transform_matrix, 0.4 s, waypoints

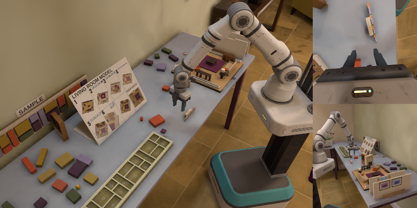R 572 -73 77, -1 0 -100, -57 82 1, 50. Base. Camera 887 983 1102, -13 -72 -68, -99 16 1
matrix: -0.818 -0.575 -0.014 0.572 -0.575 0.818 -0.003 -0.073 0.013 0.005 -1.000 0.077; gripper: 0.050
base: 0.000 0.000 0.000

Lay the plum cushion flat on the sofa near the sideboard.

matrix: -0.633 -0.774 -0.003 0.672 -0.775 0.633 0.006 0.017 -0.003 0.007 -1.000 0.032
